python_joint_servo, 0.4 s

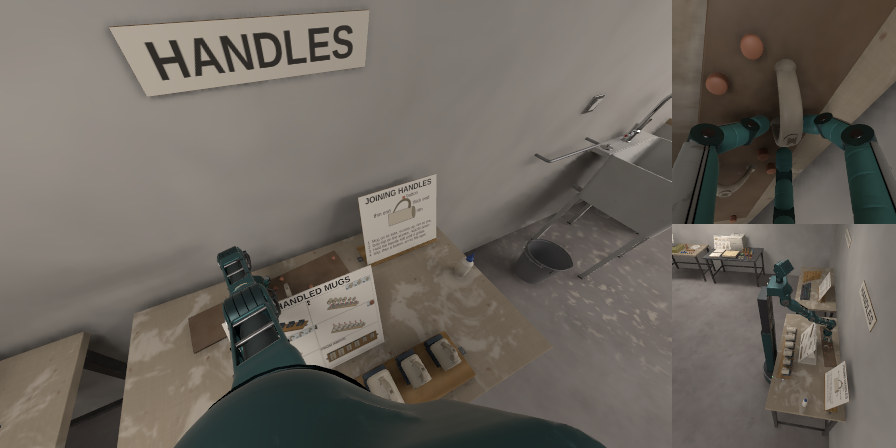R joints -10 46 27 0 -95 14, 583 65 40, 31 -11 -95, 95 -1 31, 36, tips 0 -26 152, 23 13 153, -23 13 153. Torso joints 793. Base. Head -24 48. Camera 102 -32 866, 61 -27 -74, -41 -91 0
arm.servo_j([-0.176, 0.794, 0.466, -0.008, -1.652, 0.243])
arm.gripper.move(0.036)
arm.move_thumb(0.000, -0.026, 0.152)
arm.move_index(0.023, 0.013, 0.153)
arm.move_middle(-0.023, 0.013, 0.153)
torso.move(0.793)
base.move(0.000, 0.000, 0.000)
head.move(-0.419, 0.839)

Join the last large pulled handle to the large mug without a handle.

arm.servo_j([-0.176, 0.795, 0.462, -0.007, -1.649, 0.242])
arm.gripper.move(0.025)
arm.move_thumb(0.000, -0.021, 0.152)
arm.move_index(0.018, 0.010, 0.153)
arm.move_middle(-0.018, 0.010, 0.153)
